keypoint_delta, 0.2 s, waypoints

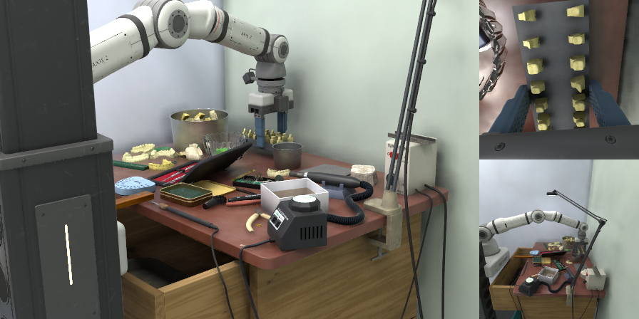R 70 431 1713, 0 100 0, 74 0 67, 62. Base. Camera 469, -1 27 96, 100 2 0

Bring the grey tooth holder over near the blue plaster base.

R500467500509500508491500492 B500500500
